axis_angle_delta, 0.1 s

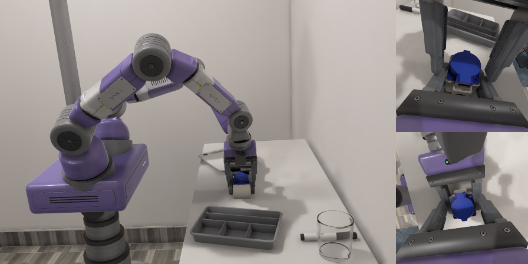R 493 -58 65, -1 31 -95, 100 0 0, 69. L 493 -66 24, 0 -88 -47, -100 0 0, 58. Camera 489 -1250 555, -10 96 -27, 99 8 -8

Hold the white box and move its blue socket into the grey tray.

right position: 0.0 0.0 0.0; gripper: 2.9
left position: 0.0 0.0 -0.1; rotation: 0.00 -0.94 0.35 0.1; gripper: 4.8
